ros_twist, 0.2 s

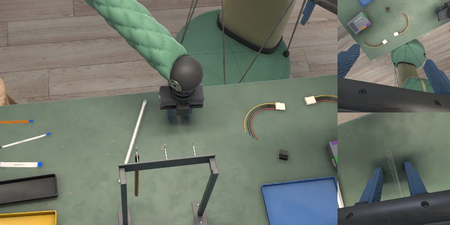R 650 105 12, 0 0 -100, -62 78 0, 37. L 535 355 466, 0 0 -100, 0 -100 0, 110. Camera 1271 398 1321, -41 -22 -89, -56 83 6

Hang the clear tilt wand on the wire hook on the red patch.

right_twist: {linear: {x: 0.000, y: 0.000, z: 0.000}, angular: {x: 0.00, y: 0.00, z: 0.00}}
right_gripper: {position: 0.000}
left_twist: {linear: {x: 0.001, y: -0.002, z: 0.000}, angular: {x: 0.00, y: 0.00, z: 0.00}}
left_gripper: {position: 0.110}
